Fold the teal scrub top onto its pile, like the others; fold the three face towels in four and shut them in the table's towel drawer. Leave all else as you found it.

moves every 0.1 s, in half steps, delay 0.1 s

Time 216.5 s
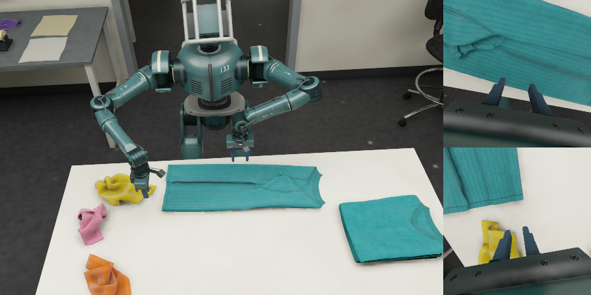C546 R411847528500600500504500400024e368783590 L507843568500600500400500498049e576766585

R510504499500480500503 L466508503
R510506499500476500500 L460510505
R512508499500472500503 L453510507
R514508499500468500500 L445510508
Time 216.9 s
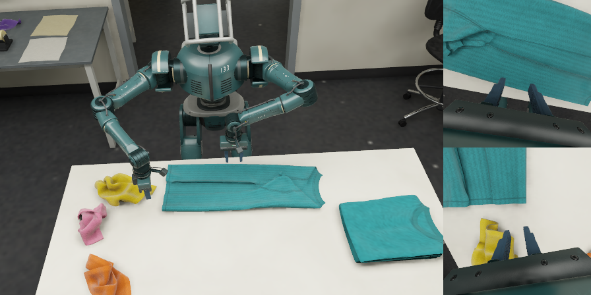C546 R413848528500600500518500402027e369784589 L500845569500600500400500498049e570767581

R518508499500464500500 L441512510
R518508499500462500500 L437514509e439504477
R516510499500462500504 L437514509
R516510499500462500500 L437514509
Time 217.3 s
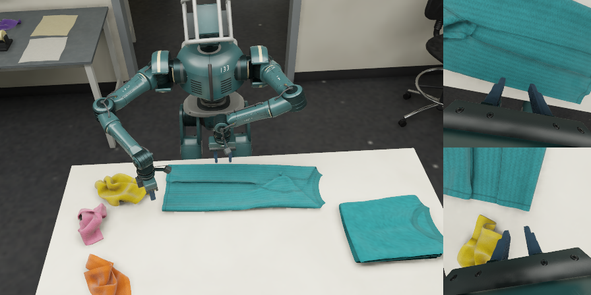C546 R416850528500600500542500409029e371784587 L488848570500600500400500498049e558768576

R518510497500462500500 L437512509
R518508497500464500500 L439512508
R516510499500464500503 L439514508
R516510499500462498500 L437514509502500502500
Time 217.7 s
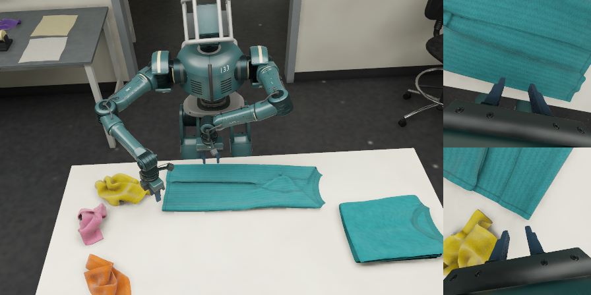C546 R420852527500600500565500424033e373786585 L475850572501600499400501498049e545771573

R516510499500462498500 L437512509e442512496
R518508499500464500500 L439514510e436508499
R518508499500464500504 L439514510
R518510499500462500500 L437514509
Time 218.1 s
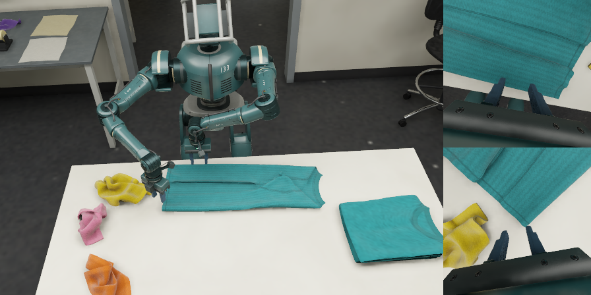C546 R423854527500600500583500445036e375786584 L462853574500600500400500498049e532774572

R516508499500462500500 L437512507
R518510499500462500500 L437512507
R516510499500464500504 L439512508500498500497
R514510499500466500500 L443512508
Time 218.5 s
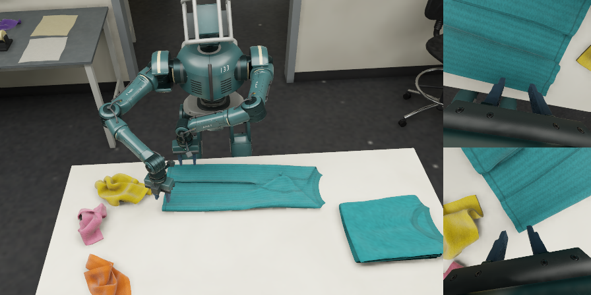C546 R427856527500600500595500470040e377788582 L449856575500600500400500498049e520778573

R512508499500470500500 L449512508
R512506499500474500500 L457510507
R512504499500478500500 L464508505
R508504499500482500500 L470506504
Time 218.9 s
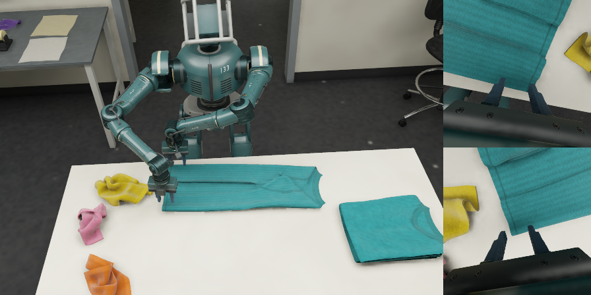C546 R430858527500600500600500492044e380789581 L438859577500600500400500497049e509782576

R506504500500486500500 L478504504
R504502500500492500500 L488502501
hold
hold
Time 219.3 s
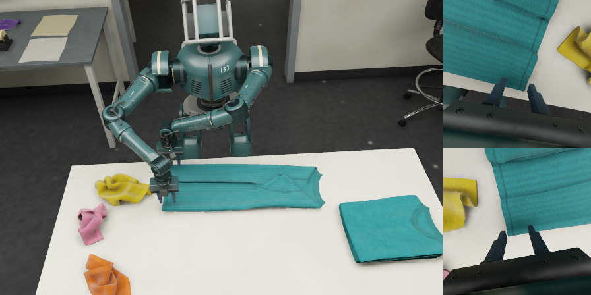C546 R431858527500600500600500502044e381789580 L433860578500600500400500497046e505783578

L500500500
R500500500 L500502500
R502506500 L500508500
R504514502 L502514500
R506522502e506502496 L504520500
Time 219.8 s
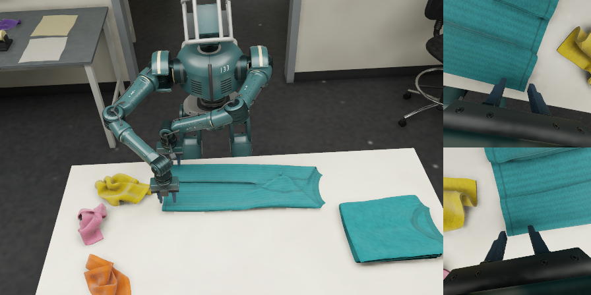C546 R432859527500600500600500502044e381789580 L433860578500600500400500497046e505784578

R506526502 L504526500
R508526503 L504528502e506524500
R506528504 L504526502e506528500
R506524504 L504524500
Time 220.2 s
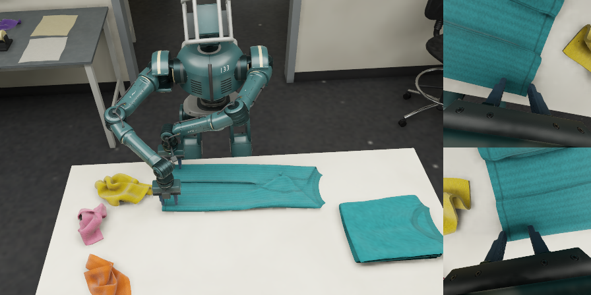C546 R433864527500600500600500502044e382790580 L434865578500600500400500497046e505787578

R504518502 L504520498
R502510500 L502510500
hold
L500500500
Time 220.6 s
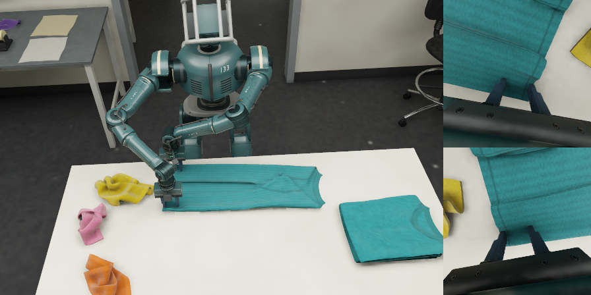C546 R434868528500600500600500502044e383792579 L434869578500600500400500497046e505790578

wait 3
R500502500 L500502500
R500506500 L500506500
L500508500
R500504500 L500508500
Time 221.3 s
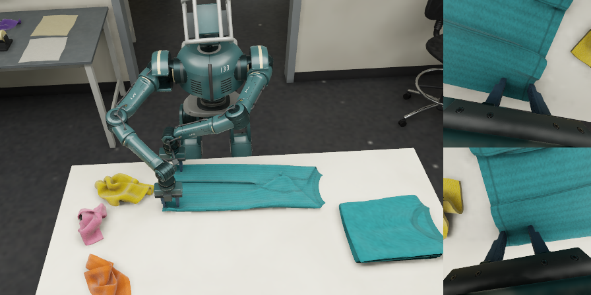C546 R434868528500600500600500502044e383792579 L434870578500600500400500497046e505791578

R500506500
L500506500
R500506500
R500506500500500500494 L502508500500500500492
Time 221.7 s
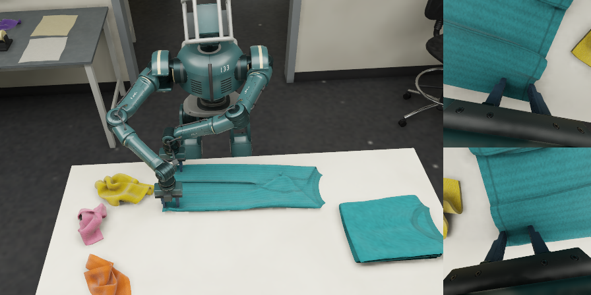C546 R434868528500600500600500502044e383793579 L434870578500600500400500497046e505791578

R502508500 L504506500
R506508500500500500493 L506506500500500500490
R506506500 L506508498
R506506500500500498494 L508508499500500500495
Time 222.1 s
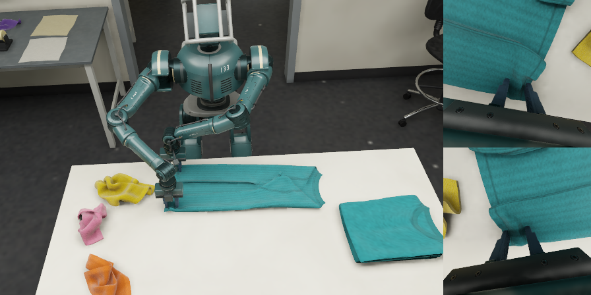C546 R435868528499600499600501502032e384793579 L435870578499600500400499497033e506791578

R508508503 L510506501
R508508503502500500494 L510506501500500498493
R508508503 L508508501
R506508500502500500494 L508508499502500498494
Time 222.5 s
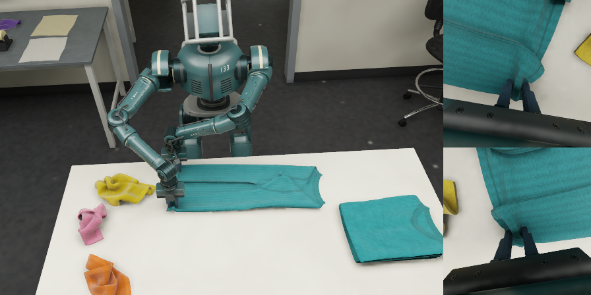C546 R436868528500600499600500502021e384793579 L436870578499600499400499497021e507791577

R506508500 L510508499
R508508501500500498492 L510508501500500498492
R510508501500500498492 L512506501500500500492
R510508503500500500495 L512508501500500500495
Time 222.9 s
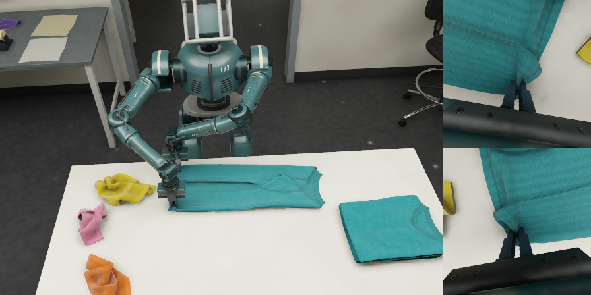C546 R437868528500600499600500502009e385793578 L437870578499600499400499498009e508791577

R508508503502500500495 L510508499500500498495
hold
hold
hold
hold
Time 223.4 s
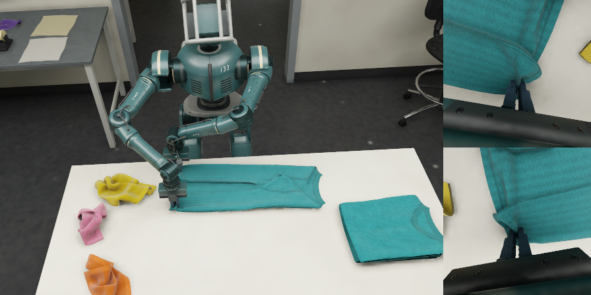C546 R438868528500600499600500502007e386793578 L438870578500600499400500497007e509790576

L502506500
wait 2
R504500500 L506498498
R508490501 L510488499
R512476499 L514476497
R514464499 L514464499502500500500
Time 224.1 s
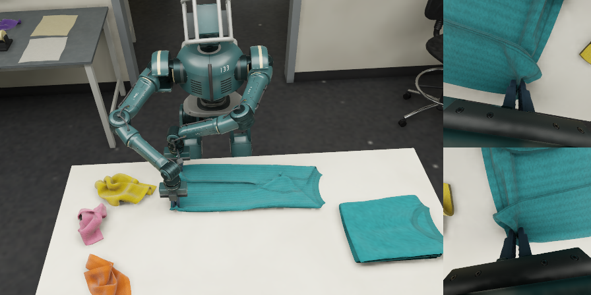C546 R439867528500600500600500502007e386793578 L440868578500600500400500497007e510790576

R516458499500500498500 L516458501
R518458499 L518458499
R518460499 L518460499
R518460499 L518460499
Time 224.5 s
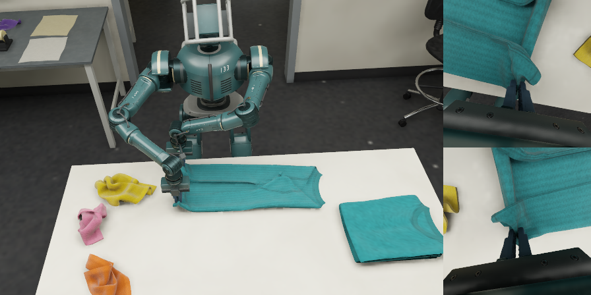C546 R443859528501600500600499502007e387789577 L443860578500600500400500497007e515785574

R520460497502498500500 L518460499
R518462499e510492495 L518462499e518470495
R514468499500500500500e508484495 L514470499
R510478499 L510478499
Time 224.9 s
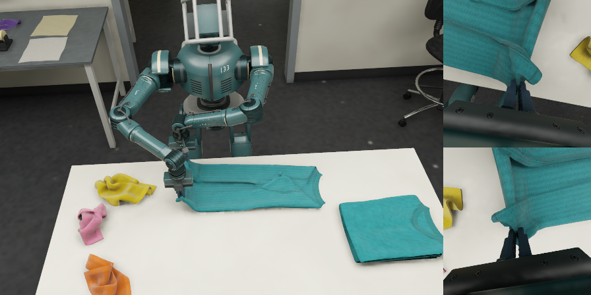C546 R447850528501600501600499503007e389786576 L447851578500600500400500497007e519780573

R506488498 L506488500
hold
hold
hold
hold
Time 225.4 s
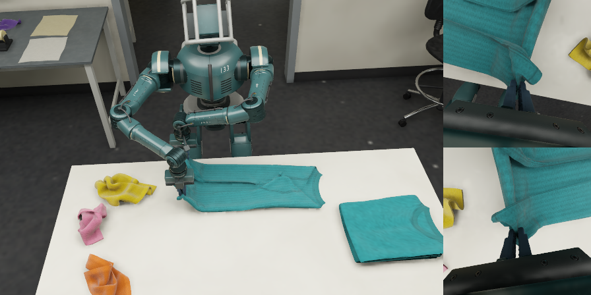C546 R448848528501600500600499503007e390784575 L448849578500600500400500497007e521778573

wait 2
R504492500 L504492500
R510482501500500502500 L510482501500502502500
R516472499500500504500 L516472499
R520466499500500504500 L520466499500500504500
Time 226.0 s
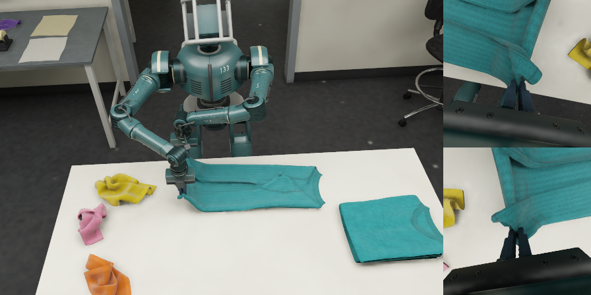C546 R449846528500600500600500503007e390783575 L450847578499600500400499498007e522777572

R524460498500500504500 L522460500500500504500
R526454498500500504500 L526456500500500504500
R528452498500500506500 L528454500500500504500
R528452500500500506500 L528452500500500504500
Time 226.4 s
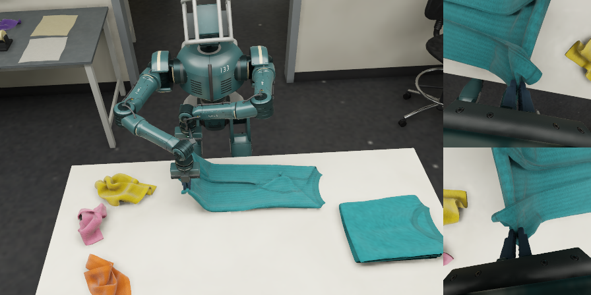C546 R454837527497600500600503503007e395779573 L455838578497600500400497498007e529773572

R528452500500500506500 L528452500500500504500e540472503
R528454500500500504500 L530454498500502506500e542472505
R534456499500500504500 L534458499500502506500
R538462497500500506500 L538462499500500506500
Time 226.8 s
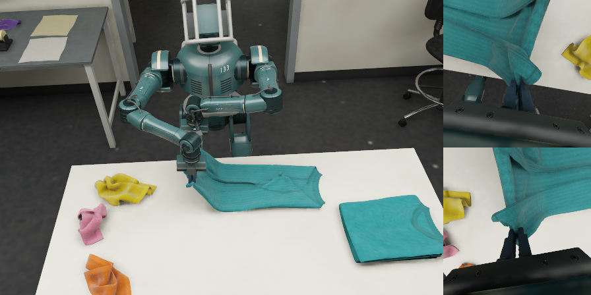C546 R460827528493600500600507502007e401774571 L461828578493600499400493498007e538767573

R538462497499500508500 L540464499502500506500
R538464499500500506500 L540464499502500506500
R536468499500500504500 L536466499500500504500
R530472498500500504500 L532470498500500504500
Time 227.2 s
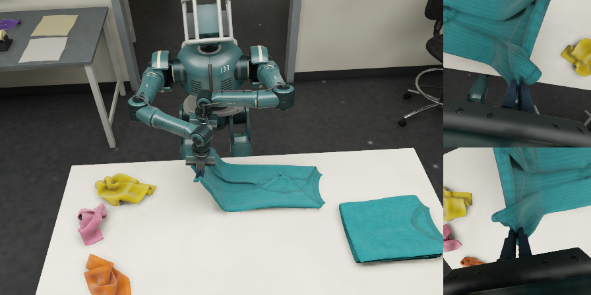C546 R468819527489599500599511502007e411769570 L469821577488599500401488498007e549764574

R524478498500500504500 L526478498
R518482499500500504500 L518484499500500502500
R510490501 L510492501500500502500
hold
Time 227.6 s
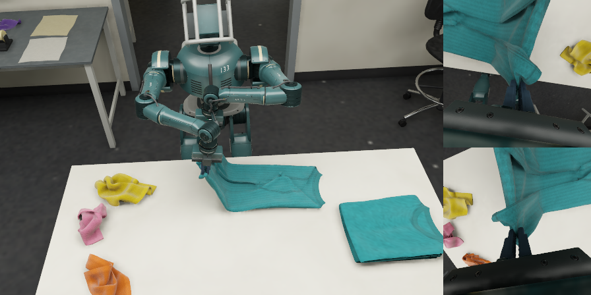C546 R473815527486599500599514502007e418767570 L474816577487599499401486498007e556763576

L500500500
hold
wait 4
R498500500 L498500500 B500501500
R496500500 L496500500 B500502500
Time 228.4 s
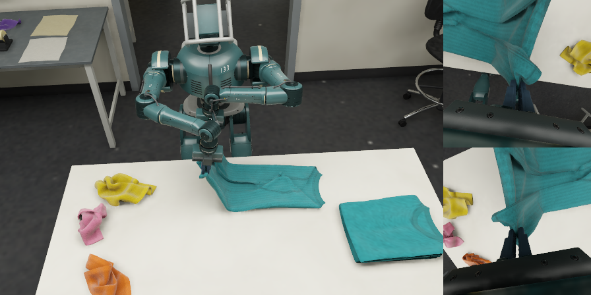C546 R473815527486599500599514502007e419767570 L474816577486599500401486498007e557763576

R492500499 L492500499 B500503500
R490500499 L490500499 B500505500
R488500499 L488500501 B500506500
R486500501 L486500501 B501508500
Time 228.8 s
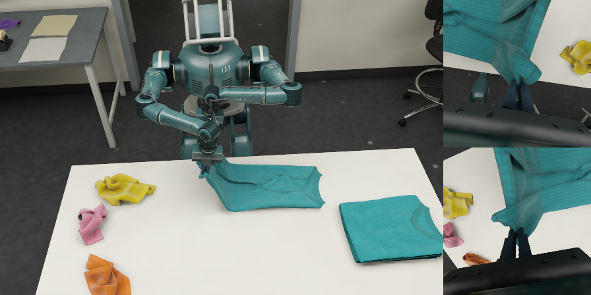C546 R473815527486599500599514502007e419767570 L474816577486599500401486498007e556763576

R482500501 L482500501 B501509500
R480500501 L478500500 B501511500
R478500500 L478500500 B500511500
R476498502 L476500502 B501512500
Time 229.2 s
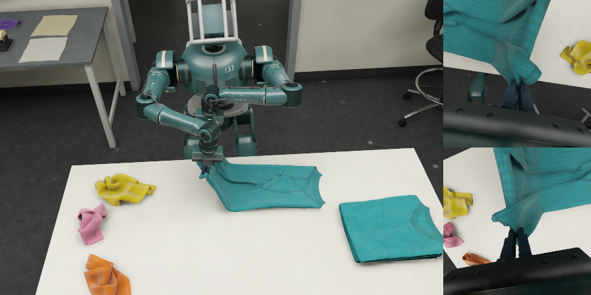C546 R473815527486599500599514502007e419767570 L474816577486599500401486498007e556763575

R474498502 L474500502 B501513500
R472500502 L472500502 B501515501
R470500502 L472500502 B501516501
R470500502 L470498502e470494498 B501516500
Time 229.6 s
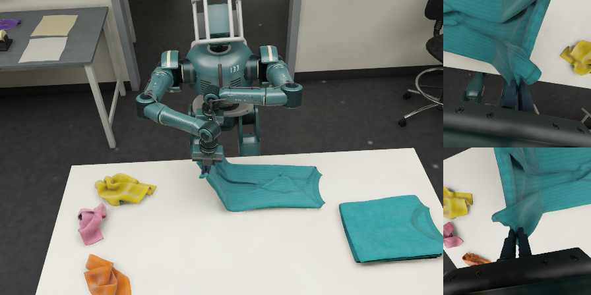C546 R473815527486599500599514503007e419767571 L474816577487599500401487498007e557763574

R468500500 L466498501e466490499 B501516500
R466500501 L466500501 B501517500
R466500501 L466500501 B501517500
R468500502 L468500502 B501517500
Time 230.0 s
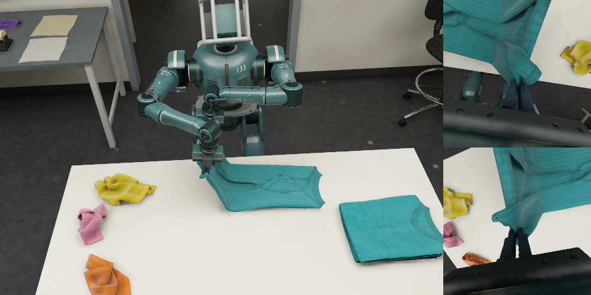C546 R473815527486599500599514503007e420767571 L474816577487599500401487498007e557761573

R466500501 L466500501 B501517500
R466500501 L466500501 B501517500
R468500502 L468500502 B501517500
R468500502 L468500502 B501517501
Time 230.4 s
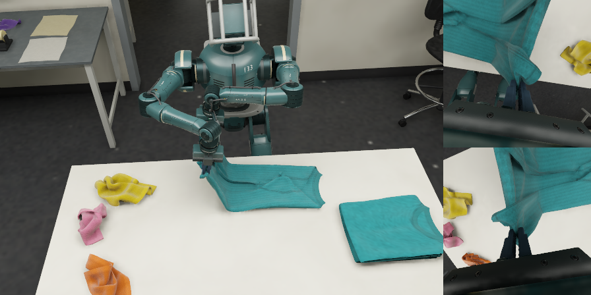C546 R474815527486599499599514503007e421767573 L475816577487599500401487498007e557762573

R470500502 L470500502 B501516501
R472498502 L470500502 B501515500
R472498502 L472500502 B501514500
R472500502 L474500502 B501514500
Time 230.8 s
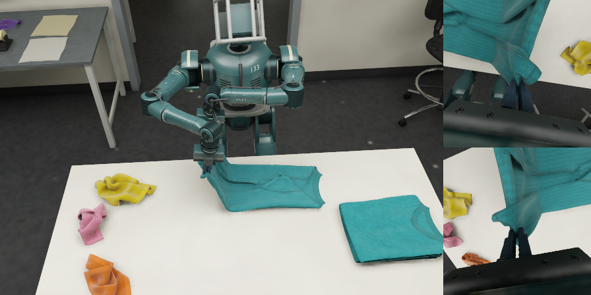C546 R474815527486599499599514503007e423767574 L475816577486599500401486498007e557762573

R476500500 L476500500 B500513500
R478500500 L478500500 B500511500
R480500500 L480500502 B501510500
R482500501 L482500501 B501509500
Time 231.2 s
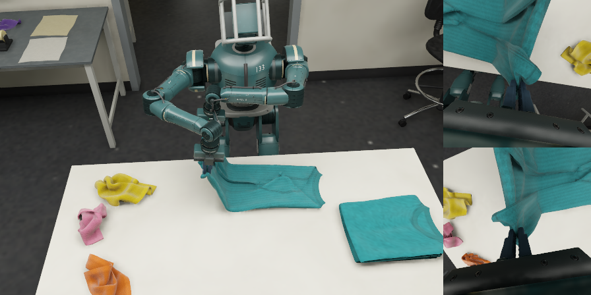C546 R474815527486599499599514503007e425768576 L475816577486599499401486497007e558762574

R486500499 L486500499 B500508500
R488500501 L490498499 B500506500
R490498501 L490498503 B500505500
R492500499 L492500501
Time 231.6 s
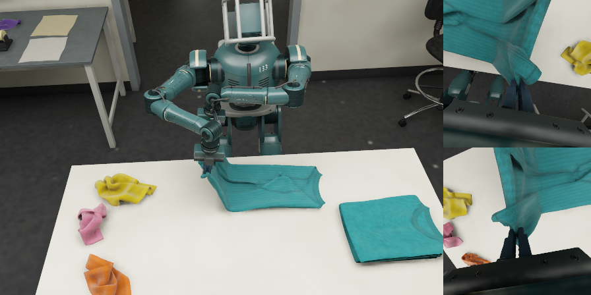C546 R474815527486599499599514503007e426768577 L476816577486599499401486498007e558763574

B500502500
hold
hold
hold
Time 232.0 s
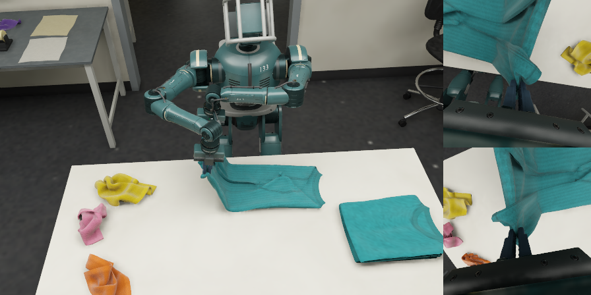C546 R474815527486599500599514503007e426768577 L476816577486599499401486498007e558763575

hold
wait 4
B500501500
B500504500
B501509500
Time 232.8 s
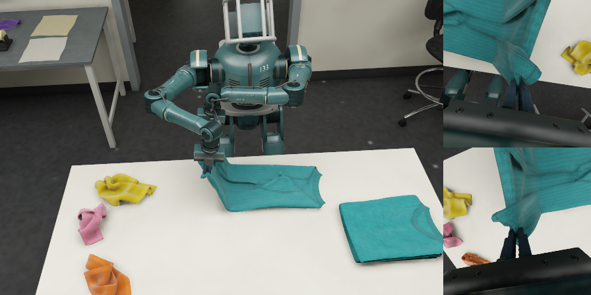C546 R475815527486599500599514503007e426768577 L476816577486599499401486498007e558763575

B501515500
B501520500
B501524500
B502527500
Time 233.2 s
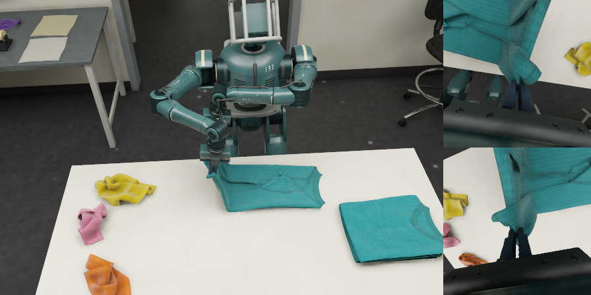C546 R481815527486599500599514503007e432768577 L482816577486599499401486498007e564763574

B502530500
B502533500
B502536500
B503538500
